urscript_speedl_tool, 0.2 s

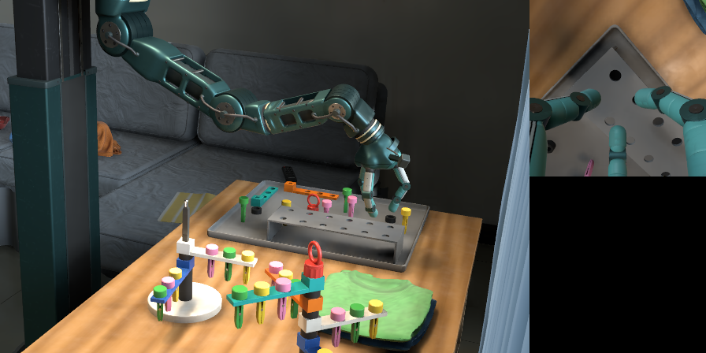R 276 579 1547, 12 99 -5, -99 12 3, 40, tips 0 -28 152, 24 14 153, -25 14 152. Base. Camera 702, 1 32 95, 100 -5 0

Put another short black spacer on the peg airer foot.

speedl(in_tool([-0.218, -0.085, 0.029, 0.03, -0.03, -0.10]), a=5)
rq_move(186)
set_thumb([0.000, 0.000, 0.000])
set_index([0.000, 0.000, 0.000])
set_middle([0.000, 0.000, 0.000])
set_base([0.000, 0.000, 0.00])
